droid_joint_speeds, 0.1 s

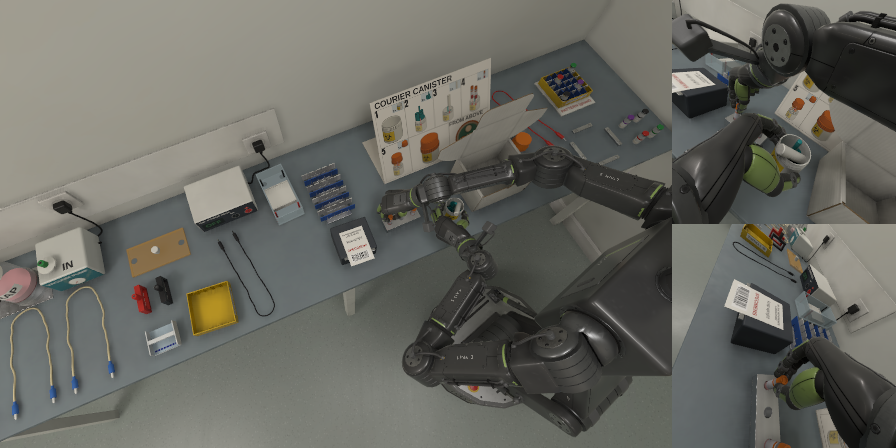R joints 70 -5 -87 57 56 -48 21, 556 163 72, 4 -2 -100, 68 74 1, 6, tips 14 35 124, 23 55 125, 6 58 125, -10 43 56, -22 42 50. L joints 29 37 -68 126 -15 -65 137, 440 21 124, 42 -74 -52, -86 -51 4, 48, tips 15 -15 124, 24 -78 125, 6 -78 125, -10 -43 56, -22 -42 51. Torso joints 455. Base. Camera 264 553 1183, 32 -20 -93, -62 -79 -4

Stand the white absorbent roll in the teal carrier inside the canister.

[-0.02, 0.00, -0.01, -0.01, -0.02, 0.01, 0.01, 1.00, 0.000, 0.000, 0.000, 0.000, 0.000, 0.000, 0.000, 0.000, 0.000, 0.000, 0.000, 0.000, 0.000, 0.000, 0.000, 0.00, 0.00, 0.00, 0.00, 0.00, 0.00, 0.00, 0.66, 0.000, 0.000, 0.000, 0.000, 0.000, 0.000, 0.000, 0.000, 0.000, 0.000, 0.000, 0.000, 0.000, 0.000, 0.000, 0.000, 0.000, 0.000, 0.00]
